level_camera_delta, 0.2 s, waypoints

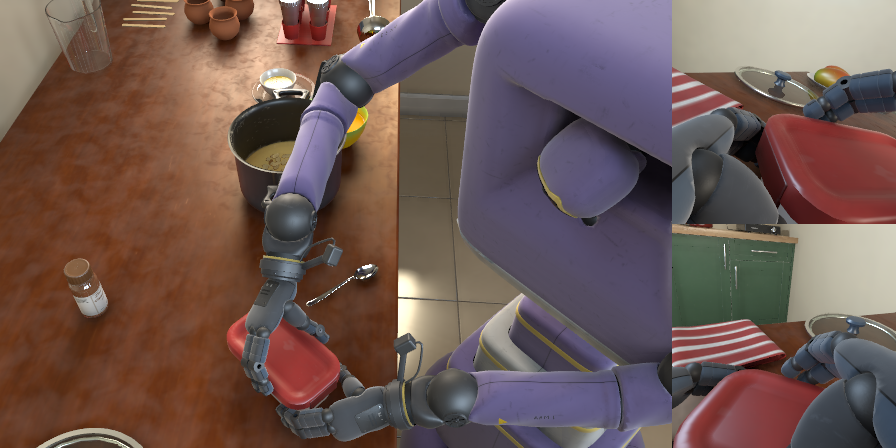R -62 782 469, 35 82 -45, -71 -8 -70, 83, tips 17 -20 100, 26 94 105, 7 94 105. L -31 823 444, -63 48 62, 70 0 71, 83, tips 17 11 104, 26 -92 107, 7 -92 107. Camera 1597, 0 73 68, 100 0 0

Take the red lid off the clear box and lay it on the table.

R501502500500500500497t500508503i500491502m500495501 L500500500t500500500i500500500m500501500
